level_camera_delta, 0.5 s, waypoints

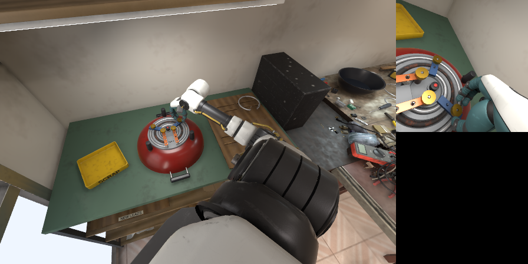R -93 592 569, 1 100 0, -84 1 54, 28, tips 15 25 124, 24 68 125, 6 68 125, -10 40 65, -21 39 58. Base. Head -51 51. Camera 732, 0 78 63, 100 0 0

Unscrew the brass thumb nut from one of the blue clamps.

R499502501500617500500t500500500i500500500m500500500r500500500l500500501 B500500500
